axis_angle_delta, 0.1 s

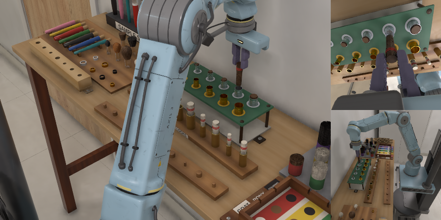R 542 197 173, 0 0 -100, 0 -100 0, 16. Base. Camera -193 -477 765, 48 64 -60, 78 -63 -5

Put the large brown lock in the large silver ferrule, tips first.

position: 0.0 0.0 0.0; rotation: -0.72 0.40 0.57 0.2; gripper: 1.1
